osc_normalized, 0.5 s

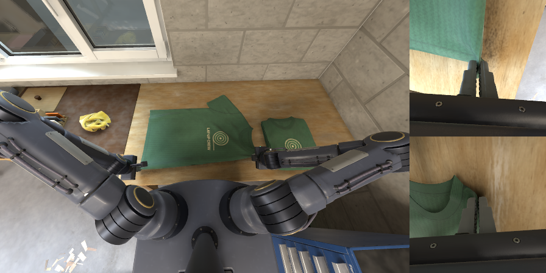R 336 -299 789, 42 0 -91, -91 1 -42, 4. L 283 339 814, 22 0 -98, -98 0 -22, 4. Base. Head -2 61. Camera 38 -3 1584, 48 -2 -87, -4 -100 0

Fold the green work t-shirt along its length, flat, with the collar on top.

[-0.002, -0.001, 0.001, 0.000, 0.000, 0.000, 0.91, -0.152, -0.002, -0.163, -0.013, 0.071, 0.001, 1.00, 0.000, 0.000, 0.000, 0.000, 0.000]
